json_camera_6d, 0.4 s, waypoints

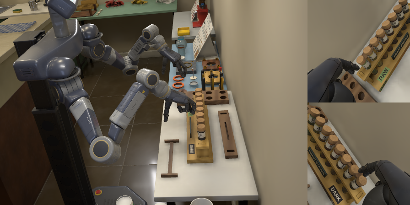R 104 51 1330, 12 86 50, 93 -28 25, 96, tips 15 -12 123, 23 106 124, 7 106 125, -10 40 66, -22 39 59. L 100 -147 1663, 12 86 50, -87 -15 48, 96, tips 15 12 123, 24 -106 124, 6 -107 125, -10 -40 66, -22 -39 60. Base. Camera 929, -11 -86 -50
{"right": {"position": [0.104, 0.051, 1.330], "rotation": [-0.348, -0.434, 0.831, 0.929, -0.276, 0.245], "gripper": 0.096, "thumb": [0.015, -0.012, 0.123], "index": [0.023, 0.106, 0.124], "middle": [0.007, 0.106, 0.125], "ring": [-0.010, 0.040, 0.066], "little": [-0.022, 0.039, 0.059]}, "left": {"position": [0.100, -0.147, 1.663], "rotation": [-0.486, 0.486, -0.727, -0.866, -0.154, 0.476], "gripper": 0.096, "thumb": [0.015, 0.012, 0.123], "index": [0.024, -0.106, 0.124], "middle": [0.006, -0.107, 0.125], "ring": [-0.010, -0.040, 0.066], "little": [-0.022, -0.039, 0.060]}, "base": [0.000, 0.000, 0.000]}

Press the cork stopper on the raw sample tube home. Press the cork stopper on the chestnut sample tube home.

{"right": {"position": [0.061, 0.080, 1.281], "rotation": [-0.350, -0.435, 0.830, 0.930, -0.271, 0.250], "gripper": 0.096, "thumb": [0.015, -0.012, 0.123], "index": [0.024, 0.106, 0.124], "middle": [0.007, 0.106, 0.125], "ring": [-0.010, 0.040, 0.066], "little": [-0.021, 0.039, 0.059]}, "left": {"position": [0.093, -0.150, 1.667], "rotation": [-0.488, 0.483, -0.727, -0.866, -0.163, 0.473], "gripper": 0.096, "thumb": [0.015, 0.013, 0.123], "index": [0.024, -0.106, 0.124], "middle": [0.006, -0.107, 0.125], "ring": [-0.010, -0.041, 0.065], "little": [-0.021, -0.040, 0.059]}, "base": [0.000, 0.000, 0.000]}
